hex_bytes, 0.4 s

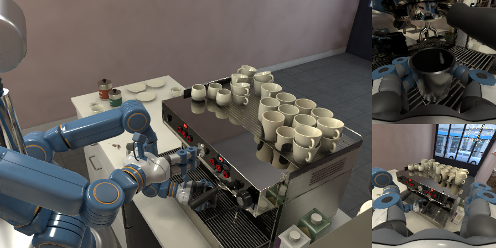R -40 481 624, 50 8 86, 86 -7 -50, 115, tips 0 -72 116, 15 70 117, -15 70 117. L 92 936 925, 98 11 -16, -16 0 -99, 56, tips 0 39 115, 16 -39 117, -15 -40 117. Camera 1092, 1 54 84, 100 -1 0

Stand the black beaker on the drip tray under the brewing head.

8008008008008008000008008008008008008008008008008367ECA72800800800A3C800800800800800800800800800
